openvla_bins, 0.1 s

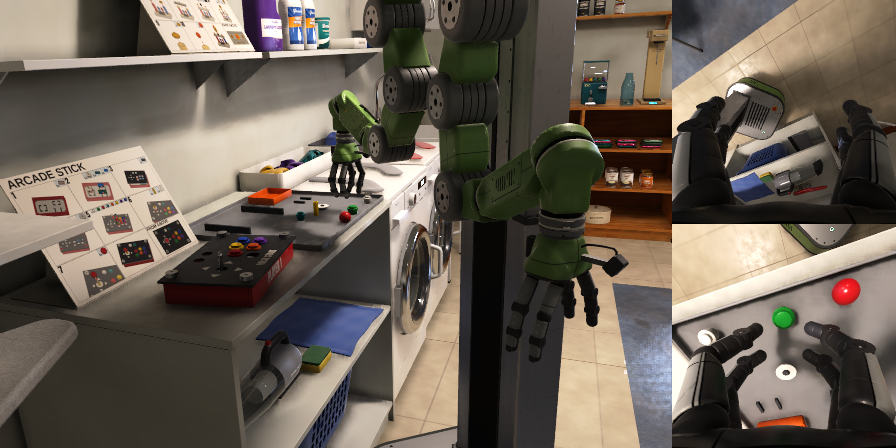R 36 -100 1699, 4 96 29, -60 26 -75, 45, tips 18 -31 146, 18 31 146, -18 30 147, -18 -30 147. L 317 155 816, 5 96 29, -79 22 -58, 126, tips 18 74 147, 18 -74 147, -18 -74 147, -18 74 147. Base. Camera 477, -5 -96 -29

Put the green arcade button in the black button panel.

127 135 130 128 128 128 92 128 128 128 128 128 128 128 128 128 128 128 128 128 128 128 128 128 128 255 128 128 128 128 128 128 128 128 128 128 128 128 128 128 128
